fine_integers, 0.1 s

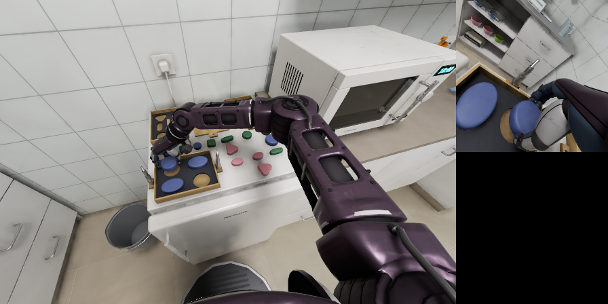R 492 129 56, 0 0 -100, 6 100 0, 48, tips 13 9 104, 20 70 105, 5 71 105, -8 36 47, -18 35 43. Base. Camera 128 -14 510, 63 -11 -77, -17 -99 0
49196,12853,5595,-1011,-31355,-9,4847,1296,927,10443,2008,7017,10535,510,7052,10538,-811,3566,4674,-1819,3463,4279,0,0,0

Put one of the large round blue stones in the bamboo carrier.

49213,12894,3752,-1013,-31358,-7,3339,1296,2127,10343,1908,6417,10535,509,6351,10438,-819,3582,4649,-1790,3464,4279,3,3,1
